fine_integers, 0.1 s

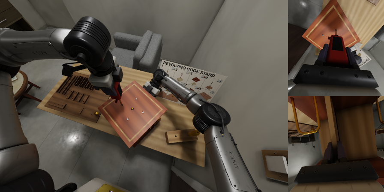R 481 100 189, -72 39 -57, -47 -88 0, 12. L 375 188 453, 0 0 -100, 98 18 0, 42. Base. Head 17 63. Camera 220 19 766, 43 13 -89, 30 -95 0
48133,10003,18854,-25248,6363,13143,1194,37473,18772,45283,-20117,-24127,-35,4188,0,0,0,3021,11007

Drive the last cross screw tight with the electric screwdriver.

48121,9984,18854,-25235,6318,13107,916,37471,18772,44883,-20129,-24126,-58,3241,0,0,0,3027,11006
